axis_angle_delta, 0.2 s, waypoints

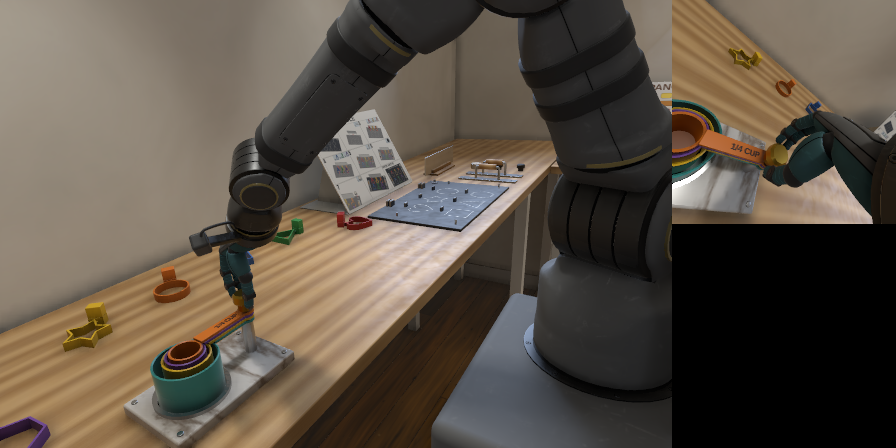R 489 118 968, -1 0 -100, 92 -39 -1, 33, tips 13 16 104, 20 62 105, 6 62 106. Base. Camera 48 472 1254, 57 -76 -33, -81 -58 -7

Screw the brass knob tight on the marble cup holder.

position: 0.0 0.1 0.1; rotation: 0.01 -0.02 1.00 23.2; gripper: 3.3; thumb: 0.0 0.0 0.0; index: 0.0 0.0 0.0; middle: 0.0 0.0 0.0
base: 0.0 0.0 0.0
